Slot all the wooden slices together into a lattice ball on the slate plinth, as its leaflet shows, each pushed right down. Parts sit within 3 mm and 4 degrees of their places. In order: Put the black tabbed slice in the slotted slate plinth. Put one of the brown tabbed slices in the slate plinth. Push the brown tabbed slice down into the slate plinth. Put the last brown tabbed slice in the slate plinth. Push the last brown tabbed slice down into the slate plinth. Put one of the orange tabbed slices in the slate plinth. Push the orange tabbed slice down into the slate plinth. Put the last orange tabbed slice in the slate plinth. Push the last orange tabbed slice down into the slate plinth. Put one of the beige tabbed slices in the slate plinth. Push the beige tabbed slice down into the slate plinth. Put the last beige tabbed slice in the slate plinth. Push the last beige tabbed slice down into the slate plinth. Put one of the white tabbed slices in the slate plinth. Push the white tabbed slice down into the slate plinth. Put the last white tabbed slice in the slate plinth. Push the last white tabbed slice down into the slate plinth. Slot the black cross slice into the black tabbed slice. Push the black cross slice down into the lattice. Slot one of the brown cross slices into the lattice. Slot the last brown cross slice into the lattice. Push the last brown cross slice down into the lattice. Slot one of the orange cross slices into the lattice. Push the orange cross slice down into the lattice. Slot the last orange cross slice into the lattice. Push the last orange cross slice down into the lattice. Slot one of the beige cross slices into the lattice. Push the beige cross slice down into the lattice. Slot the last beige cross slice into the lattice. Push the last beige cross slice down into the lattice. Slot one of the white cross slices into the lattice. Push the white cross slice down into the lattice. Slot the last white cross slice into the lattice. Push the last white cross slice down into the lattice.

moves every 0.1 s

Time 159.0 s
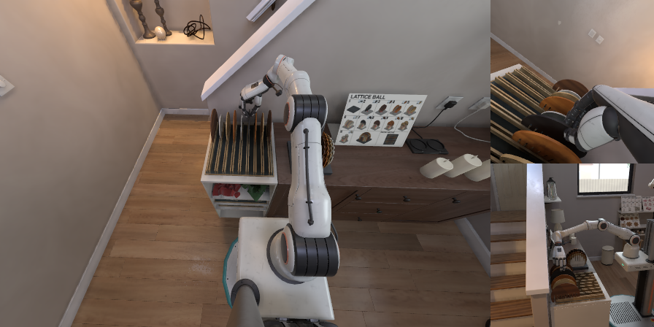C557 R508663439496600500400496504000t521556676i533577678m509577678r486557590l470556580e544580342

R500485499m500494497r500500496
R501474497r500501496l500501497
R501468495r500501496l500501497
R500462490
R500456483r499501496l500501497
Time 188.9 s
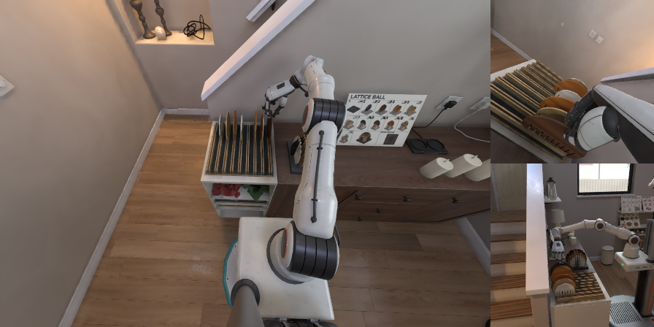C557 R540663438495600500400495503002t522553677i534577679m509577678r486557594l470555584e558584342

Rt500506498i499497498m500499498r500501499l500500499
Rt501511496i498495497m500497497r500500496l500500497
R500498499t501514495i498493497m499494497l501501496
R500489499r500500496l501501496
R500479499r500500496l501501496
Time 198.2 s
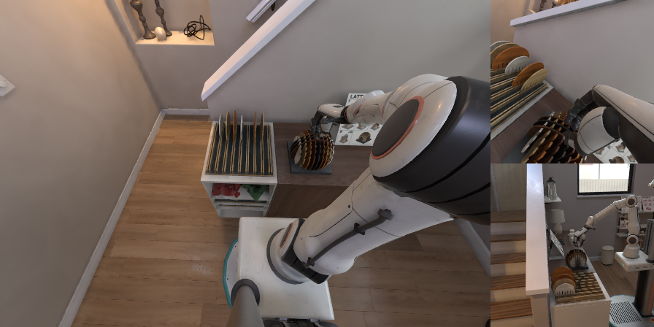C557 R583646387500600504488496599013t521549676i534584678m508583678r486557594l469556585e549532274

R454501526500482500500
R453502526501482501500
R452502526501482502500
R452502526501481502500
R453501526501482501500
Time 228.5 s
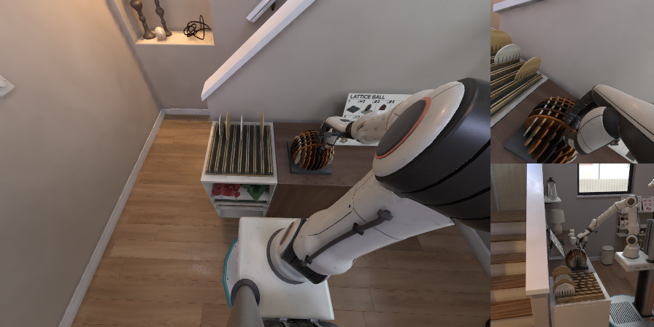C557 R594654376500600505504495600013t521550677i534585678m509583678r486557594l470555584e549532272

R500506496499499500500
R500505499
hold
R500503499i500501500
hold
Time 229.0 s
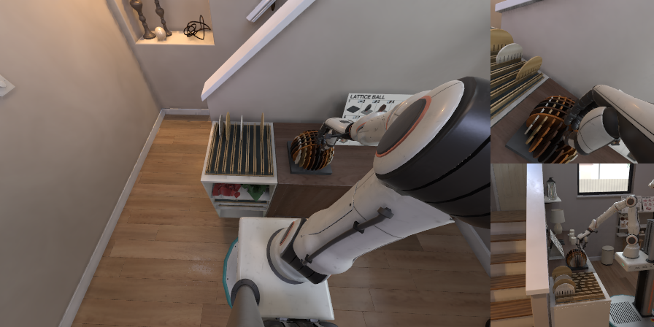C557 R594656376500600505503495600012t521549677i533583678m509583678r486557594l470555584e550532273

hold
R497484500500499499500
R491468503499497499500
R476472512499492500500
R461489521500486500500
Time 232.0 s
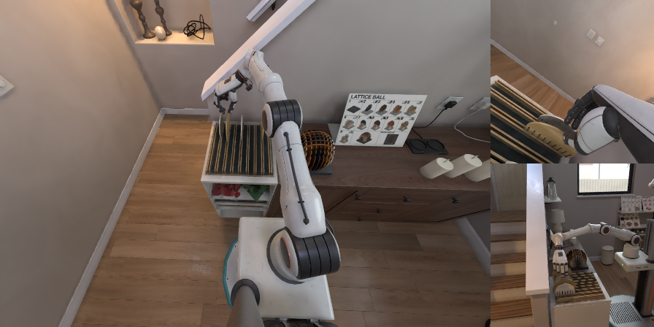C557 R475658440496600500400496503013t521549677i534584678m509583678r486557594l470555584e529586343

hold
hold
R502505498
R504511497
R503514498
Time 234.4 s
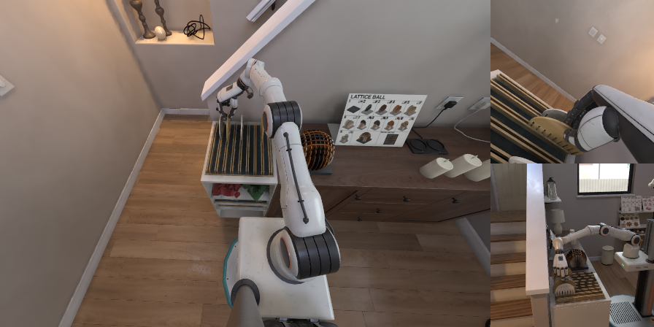C557 R476667440496600500400496503004t521554677i534579679m509579678r486557594l470555584e529588344

Rt500499500i500499499m500499500
Rt501505498i499496498m500499499r500500499l500500499
Rt501511496i499494497m500497497r500500496l501501497
R501498498t501515495i498492497m500494497l501501496
R501489498r500500496l501501496
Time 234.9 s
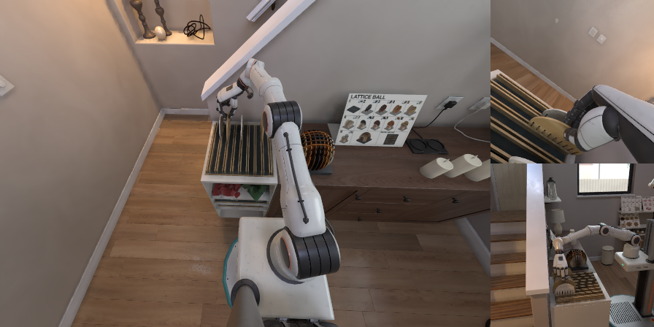C557 R476667440496600500400496503001t521556676i534577678m509578677r486557591l470556582e529587344

R501479498t501513496r500500496l501501496
R501470499r500500496
R501466499r500501496l500501497
R501457499r500501496l500501497
R502449498
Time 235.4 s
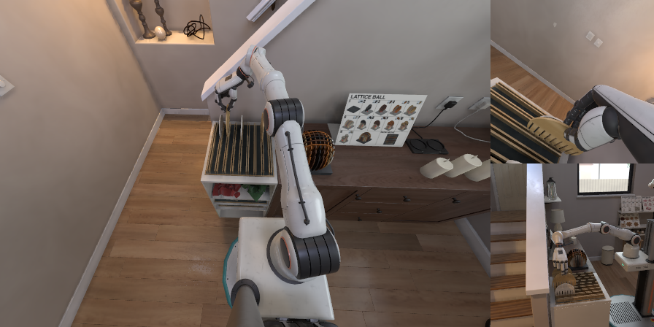C557 R476651440496600500400496503000t521556676i534577678m509578678r486558585l470558576e530584342

R505447496500502500500r500501496l500501497
R511450495500504500500
R521459493500507500500
R530472490499511500500r499502498l500501498
R537479488499514500500
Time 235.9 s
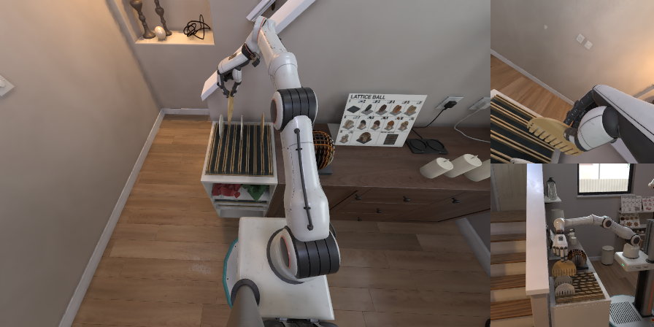C557 R484628438496600500401496514000t521556676i534577678m509578678r486559581l469559573e534570335

R543481486500516500500
R547484485500517500500t502512496r500502499
R550485484500518500500
R549488485500518499500
R549490485500518499500
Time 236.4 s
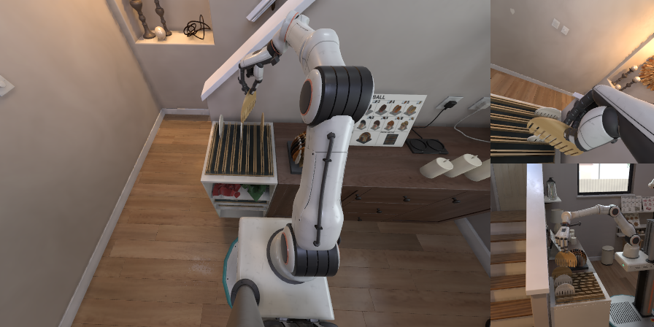C557 R509620430495600502411495546000t521556676i534577678m509578678r486561579l469560572e543549316

R549493485499518499500
R549496484499518499500
R548498484500518499500
R549498485500518499500
R550498485499518499500
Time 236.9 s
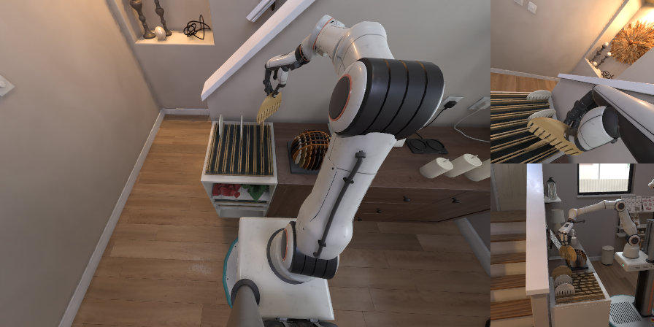C557 R536619423496600503433495574000t521556676i534577678m509578678r486561579l469560572e549539299

R549499485499518499500
R548499485500518498500
R548498484500518498500
R548498485499518499500
R549499485499518499500
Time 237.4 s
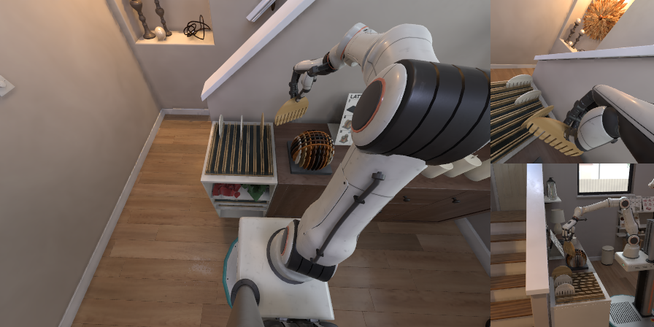C557 R560619416497600504459495591000t521556676i534577678m509578678r486561579l469560572e551535288

R549500485500518498500
R547499485500518498500
R548499485499518499500
R549498485499518499500
R539499488499515498500
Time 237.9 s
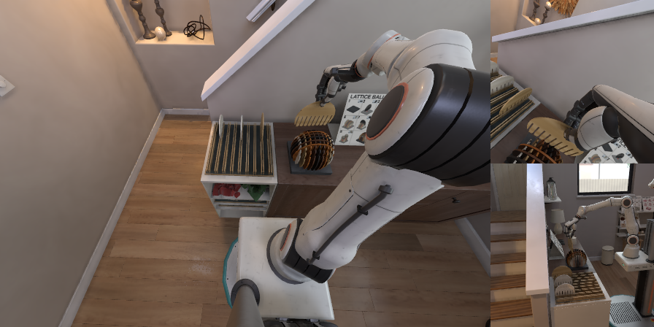C557 R589619407498600504496496600000t521556676i534577678m509578678r486561579l469560572e552534282

R520499494500508498500
hold
R499499500
hold
hold
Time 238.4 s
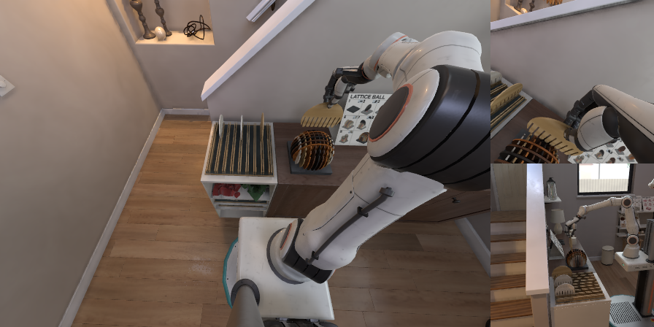C557 R595619406500600504504496600000t521556676i534577678m509578678r486561579l469560572e552533281

hold
R499499500
Ri499494498m499494497
hold
hold
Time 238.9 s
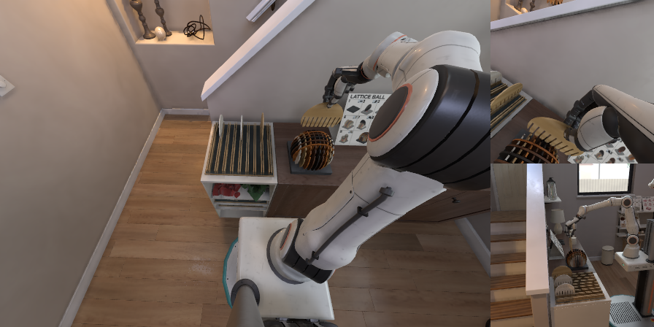C557 R595619406500600504503496600000t521556676i534577678m509578677r486561579l469560572e552534281

R500504500
R501510501500501500500
R501514501
R500513500
R500514499
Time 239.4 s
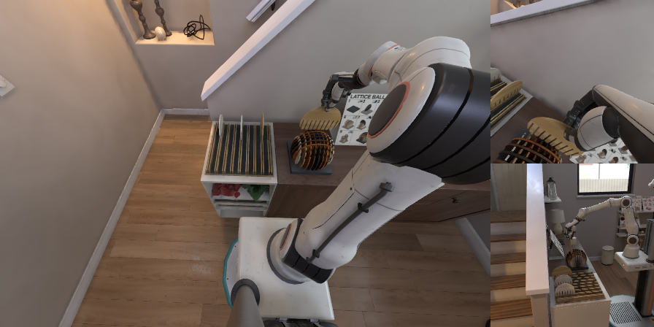C557 R595625407500600504504496600000t521556676i534577678m509578677r486561579l469560572e553534283

R500514499
R500515499
R500515499
R500515499
R500515499
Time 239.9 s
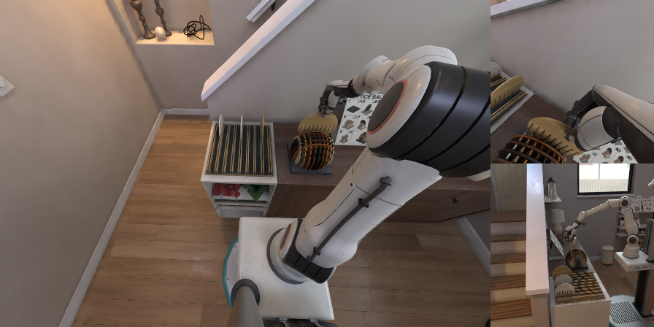C557 R595634407500600504504496600000t521556676i534577678m509578677r486561579l469560572e554535285

R499516499
R499514499
R500508499
hold
hold
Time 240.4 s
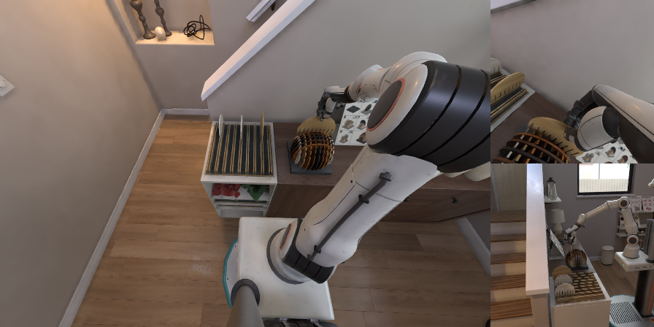C557 R595639407500600504504496600000t521556676i534577678m509578677r486561579l469560572e555535287

hold
R499505499501500501500
R500513498
R500519498500500501500
R500520499
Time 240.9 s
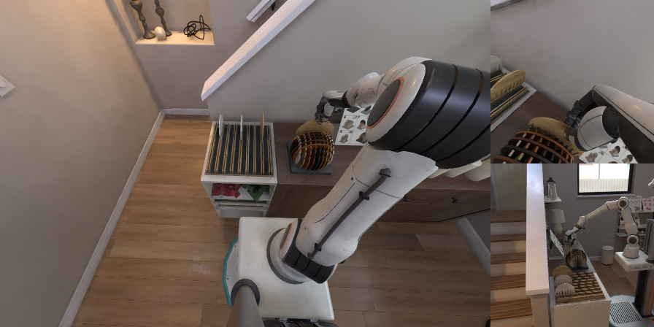C557 R595645407499600504504496600000t521556676i534577678m509578677r486561579l469560572e556536289

R500521499
R500521499
R500517499
R499512499
R499505499501500500500
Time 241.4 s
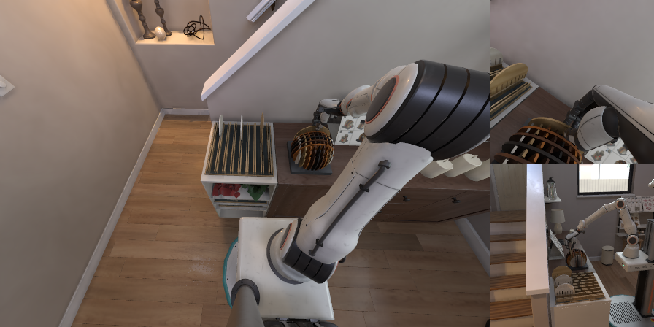C557 R595655407499600504504496600000t521556676i534577678m509578677r486561579l469560572e559538293

R500501499
hold
hold
Rt501509497i499495499m500495498
Rt500503499i500498499m500498499
Rt500499500i500501500m500501500
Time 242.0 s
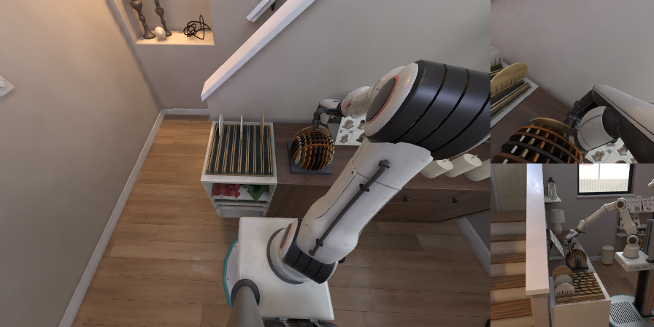C557 R595655407499600505504495600001t521555676i534577678m509578678r486561579l469560572e559538293

Rt500499500i500502500m500502500
Rt500499500i500502500m500502500
Rt500498500i500502500m500502500
Rt500496500i500504500m500503500r500499502l500499502
Rm500503500
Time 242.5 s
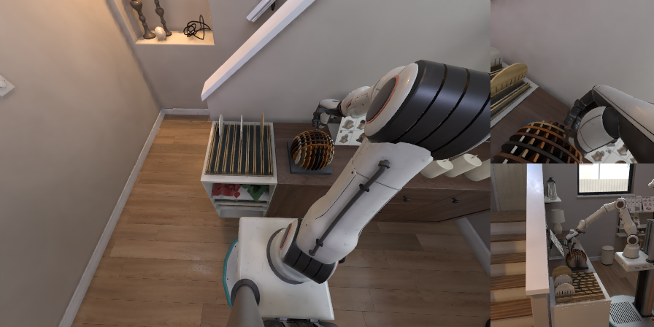C557 R595655407499600505504495600008t521553676i534582678m509582678r486561580l468559573e559538293

Rt500496500r500499502l500499502
Rr500499502l501499502
Rr500499503
Rt500496501l501500502
Rl501499502
Rr500500501
Rt500496501
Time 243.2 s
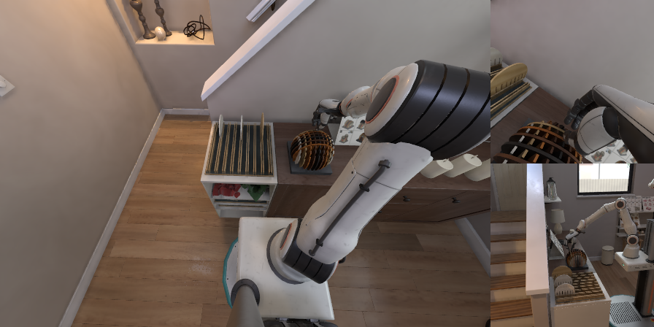C557 R595655407499600505504495600010t521551676i534583678m509583678r486559585l469557577e559538293

R499500499t500495501
R496499503
R494499508500499499500
R494500509t501497501
R496502507500500499500t500501500r500500503l500500502
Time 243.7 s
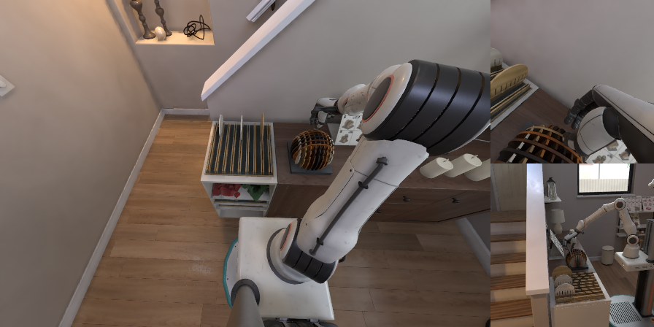C557 R593655410500600504503496600015t521546677i534583678m509583678r486559585l469557577e559539295

R498503504t500503500l501498504
R499505501i499500500r499501504l501498504
R500506499500500500500r500500503l501498504
R500506498r500500503l500500503
R500503499t500499500
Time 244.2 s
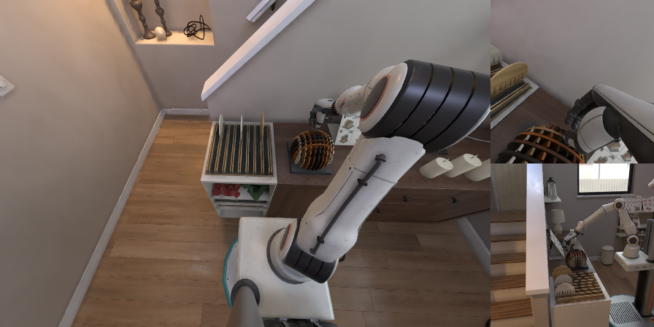C557 R593658411500600504503496600011t521551676i533583678m509583678r486559591l470555583e559540297

Rr500499502l500501502
hold
hold
R499484499t500498500r500499501
R497466500500498500500r500499501
R489465504501492500500t500499500r500499501
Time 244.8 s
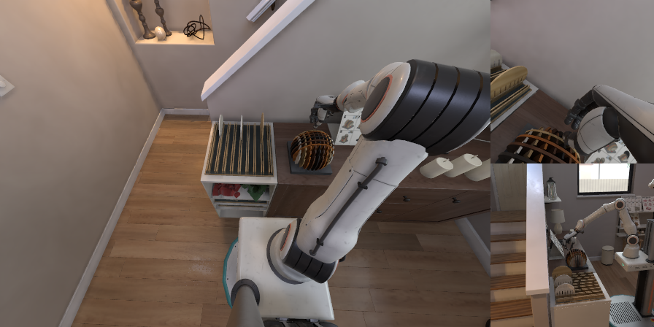C557 R592651411500600504502496600013t521549676i533583678m509583678r486557593l469556584e558538294

R480479507500485500500t500501500
R475492510500482500500
R474499511500482501500
R474503511500481501500
R474503511500481501500
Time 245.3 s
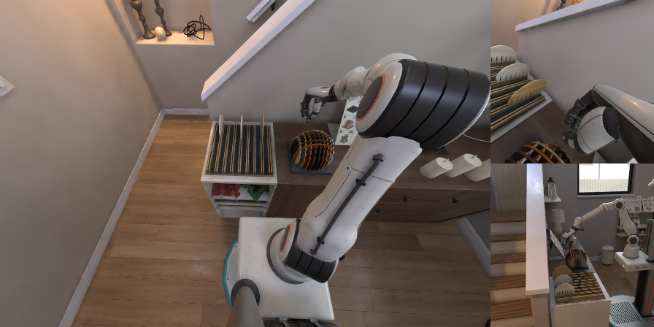C557 R580646417499600504471496596012t521550676i533583678m509583678r486557593l469556584e558540298

R473503511500481501500
R473503511501481501500
R474503511501481501500
R474503510500481501500
R474503510500482501500
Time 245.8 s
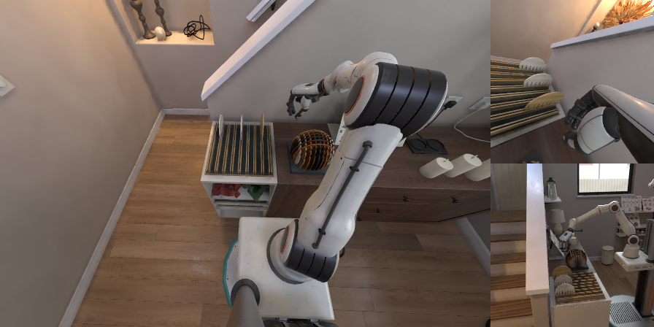C557 R565648423498600503439497579012t521550676i533583678m509583678r486557593l469556584e559546309

R474503510501482501500
R474503510500482501500
R474503511500482501500
R474503511500482501500
R474503510500482501500
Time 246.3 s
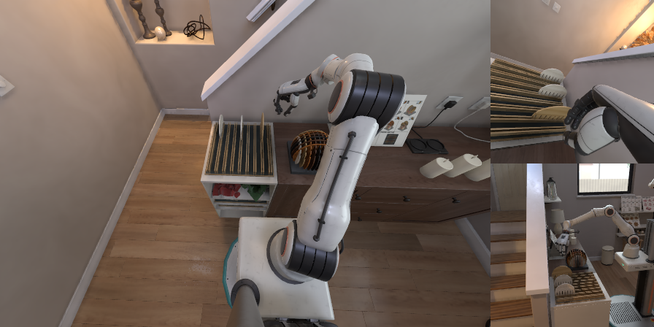C557 R551650429497600502415496553012t521550676i533583678m509583678r486557593l469556584e558554320

R474503510500481501500
R474504510500482501500
R473506511500482501500
R473508511500482500500
R473510511500482500500
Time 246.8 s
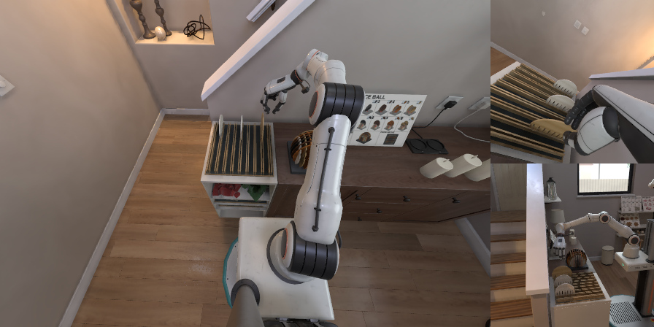C557 R536653435496600501402496520012t521550676i533583678m509583678r486557593l469556584e555569334

R474510510500483501500
R484507506500490501500
R495502501
hold
hold
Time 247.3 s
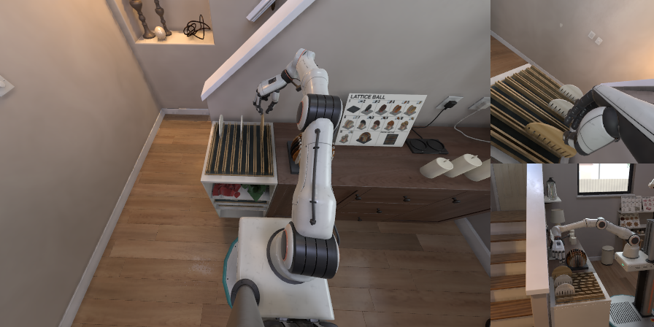C557 R529656438496600500400496503012t521550676i533583678m509583678r486557593l469556584e553580341

R500499499500500500500
hold
R501503499
R501510499
R501515499
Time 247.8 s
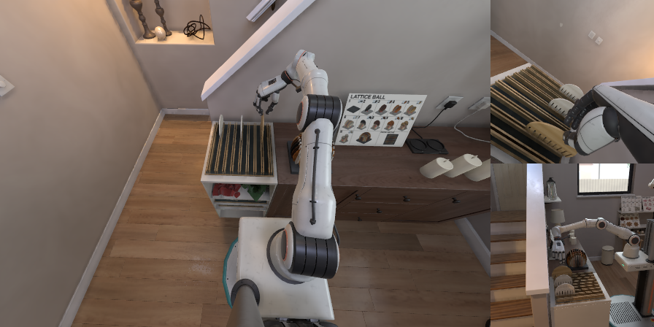C557 R529658438496600500400496503012t521550676i533583678m509583678r486557593l469556584e553581341

R501515500
R501515499
R501516499
R501512499
R501505499
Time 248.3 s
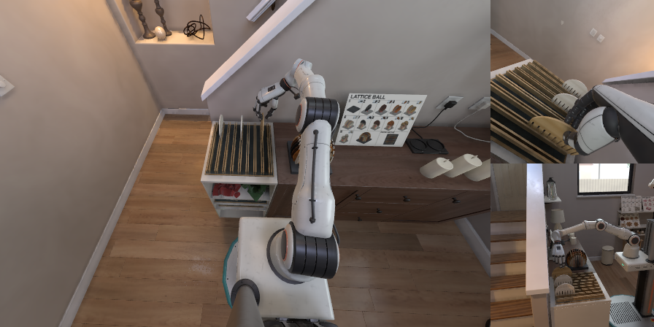C557 R529667438496600499400496503012t521550676i533583678m509583678r486557593l469556584e553583343

hold
R500498499
hold
Rt500504500i500494499m500495500
hold
Rt500504500i500495500m500495500
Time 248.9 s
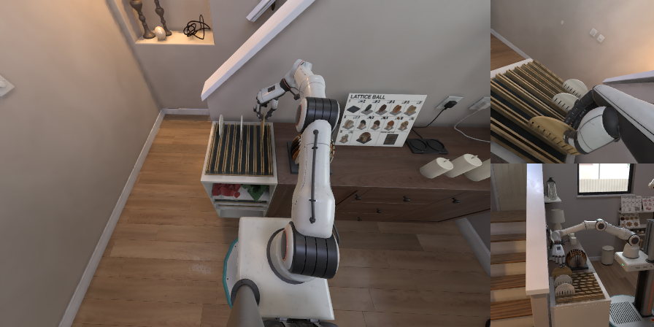C557 R529667439496600500400496503005t521552676i533579678m509579678r486557593l469556584e553583343

Rt500504500i500496500m500495500
Rt500499500i500496500m500495500
Rt500502499i500499499m500499499
Rt501508498i499498499m499498498r500500498l501500498
Rt501514496i499496498m499496497r500500496l501501496
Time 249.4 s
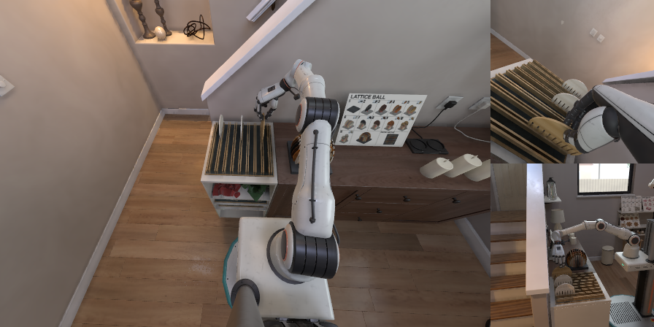C557 R529667439496600500400496503002t522553676i534577678m509577678r486557593l470556584e553583343

R501494499i499495498r500500496
R500485499t501513496i499493498m500493497r500500496l501501496
R500475499t501512496r500500496l501501497
R500468498r500501496l501501497
R501461497r500501496l500501497
